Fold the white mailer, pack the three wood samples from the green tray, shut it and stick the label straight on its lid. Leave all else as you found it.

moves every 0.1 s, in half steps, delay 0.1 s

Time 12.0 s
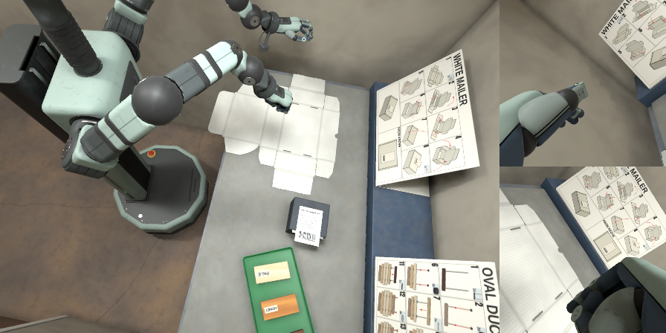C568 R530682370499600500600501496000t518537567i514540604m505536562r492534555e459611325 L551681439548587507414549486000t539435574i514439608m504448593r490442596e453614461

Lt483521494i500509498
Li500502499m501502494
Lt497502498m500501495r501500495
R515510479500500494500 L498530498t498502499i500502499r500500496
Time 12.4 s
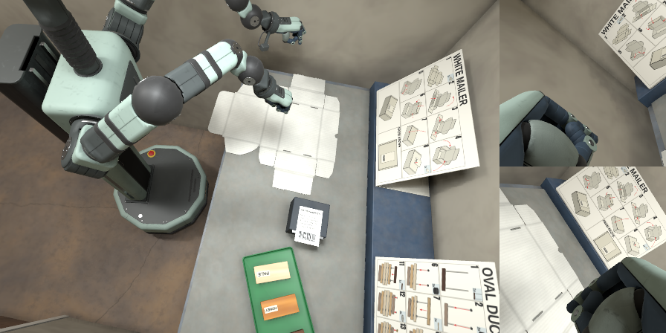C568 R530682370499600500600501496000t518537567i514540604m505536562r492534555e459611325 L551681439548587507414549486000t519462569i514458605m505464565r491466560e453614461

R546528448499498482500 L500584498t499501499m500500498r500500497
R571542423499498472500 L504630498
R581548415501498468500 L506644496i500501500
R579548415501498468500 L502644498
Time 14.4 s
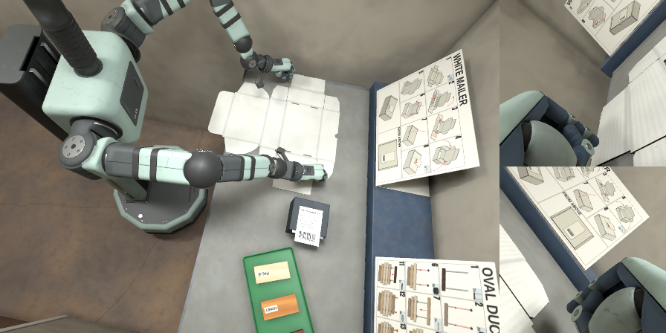C568 R570726330550587499587450500000t518537567i514540604m505536562r492534555e476649306 L551726438548587507414549486000t518463567i514460605m505464563r491466556e472638457

hold
hold
R504522500 L502522504
R510546500 L504544508
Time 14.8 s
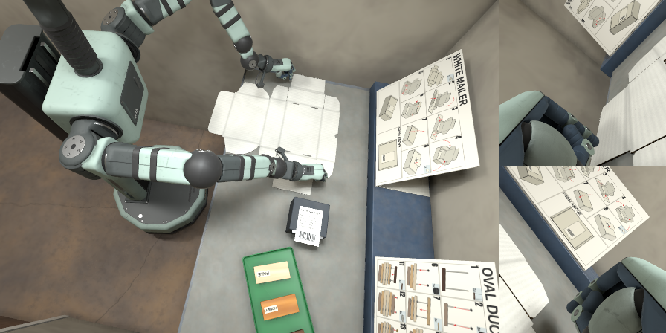C568 R571727329550587499587450500000t518537567i514540604m505536562r492534555e476650306 L552727439548587507414549486000t518463567i514460605m505464563r491466556e472640457

R508548500 L502546508
R502528500 L500528502
R496516500 L496518500
R494514500 L496514500
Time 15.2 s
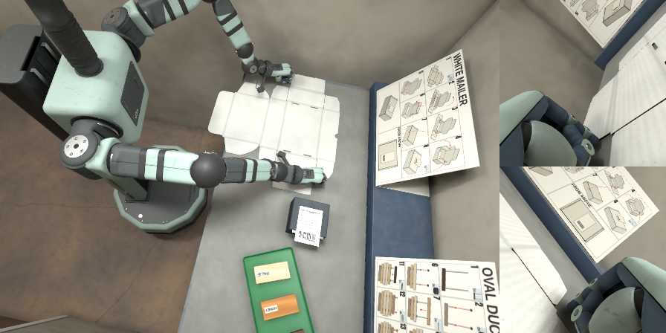C568 R572734330549587499587451500000t518537567i514540604m505536562r492534555e478657308 L552735440548587507414549486000t518463567i514460605m505464563r491466556e475645455

R496510498 L498510500i500501500
Ri500502501
Ri500502501 Li500501500
Ri500501500
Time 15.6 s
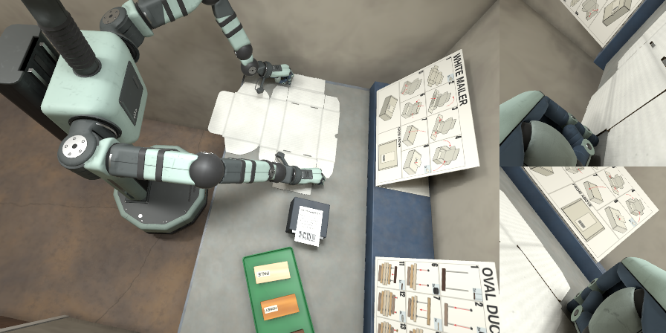C568 R572735330550587500587450500000t518537567i514542605m505536562r492534555e478658309 L552735440549587507414549486000t518463567i514460605m505464563r491466556e475646455

R498506500i500498499 L500506498
R494506506 L506506492
R482506515500498502500i500497499 L504508486500502502500
R451506522500496502500e495480484 L470508493500500502500
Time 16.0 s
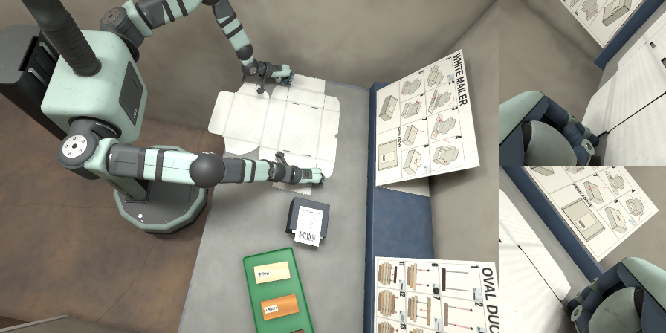C568 R571735331550587500587450500000t518537567i514544605m505536562r492534555e478657309 L553735439549587507414549487000t518463567i514459605m505464563r491466556e476646454

R419506523500494502500 L426508507500498502500
R399504522 L401506517
R395504520500494504500 L395506520500504504500i501507498
R409504517i501493498 L409508517500510504500i501508498e498472488
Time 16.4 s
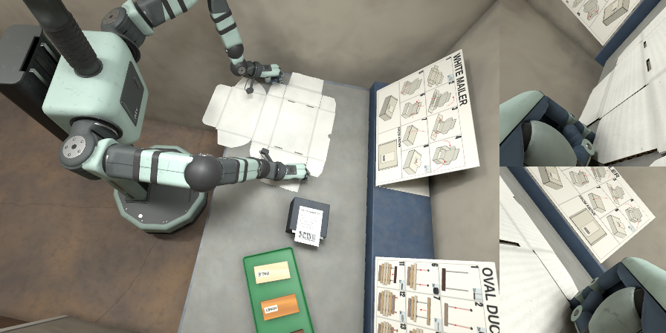C568 R553735335550587502587450503000t518537567i514545606m505536562r492534555e476649304 L537735441548587507414549486000t518463567i514454606m505464563r491466556e473641458

R423506517500496504500i501493498 L420508515500516504500i501509497e511482464
R430506512500496504500i501493498 L436508514500516504500i501507498e520496449
R430506498498494504500i501492497 L478508505500506504500i502511497e511502474
R429506484498492502500i502490497 L522508491500494502500i502512496e495506518
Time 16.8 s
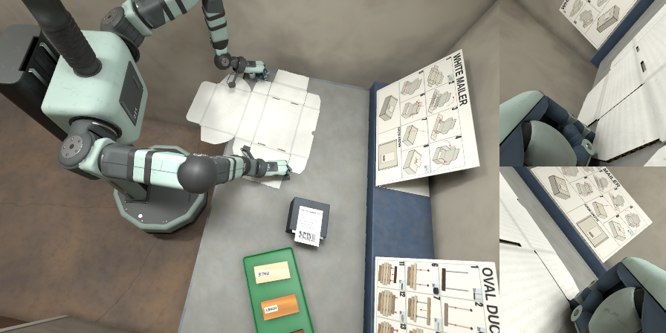C568 R539735337548587503587451505000t518537567i514544606m505536562r492534555e474644301 L526735444548588504413548493000t518463567i514455606m505464563r491466556e475637450

R429506478500486502500 L545508482500488502500i502512496
R433508478500480504500 L555510476498488502500
R437510480500476504500i501490496e503484538 L559510472498492502500
R437510482498476504500i501491496e507502538 L561512470i500499500
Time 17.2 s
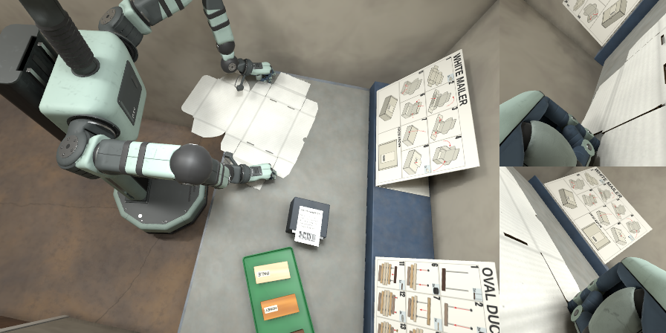C568 R525735334547588509586452516000t518537567i514542605m505536562r492534555e473638306 L536735440548587507414549486000t518463568i516467602m505464563r491466556e472640458

R435510484498476504500e511518526 L557512466500502502500i500498501
R434510490498474506500e510530504 L555510462500508500500i500497501
R434510494498474506500i502488495e505532474 L555510458502510500500i499497501
R434510496498474504500i503486495e498530448 L554510452502510500500
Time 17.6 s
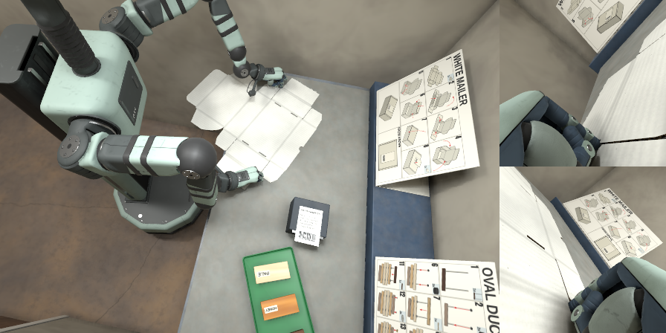C568 R513735332544589516583454531000t518537567i514543605m505536562r492534555e475642307 L548735433549587505413549490000t518464568i515464603m505464563r491466556e476644453

R436510500498474504500e492526438 L550508450500510500500i499497501
R438510504498472504500i502489495e488518438 L548508446500512500500i499497501
R438508508498472504500i502488495e484512441 L546508444500512500500i499497501
R440510512498472504500e484508449 L544508442500512500500i499497501
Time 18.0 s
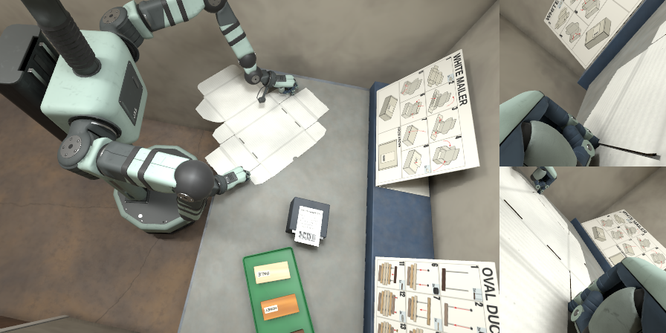C568 R501735333539589523576455546000t518537567i514543605m505536562r492534555e472645294 L558735423550587502413550497000t518463567i515462604m505464563r491466556e479648446

R443510516498472504500e487506460 L542508440500512500500i500499501
R445510520496470504500e485504465 L540508437498512502500i500498501
R447510522496470504500e485502469 L536508433498512502500
R449510526496472504500i502487494e487502474 L534508431500512500500
